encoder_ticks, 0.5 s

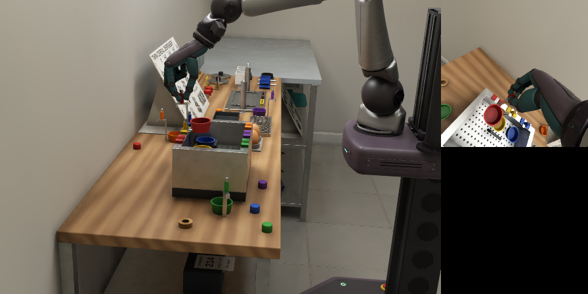R joints -45 26 -25 78 4 45 14, 592 266 251, -5 0 -100, 98 18 -5, 1, tips 15 38 124, 24 56 126, 6 53 125, -10 43 56, -22 42 51. Torso joints 584. Base. Camera 375 1628 593, 8 -94 -33, -99 -10 3
1532,2347,1759,2930,2095,2556,2204,1,15,38,124,24,56,126,6,53,125,-10,43,56,-22,42,51,584,0,0,2048

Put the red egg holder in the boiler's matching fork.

1524,2353,1754,2942,2093,2543,2215,0,16,45,122,23,51,124,6,50,124,-10,43,56,-22,42,51,584,0,0,2048
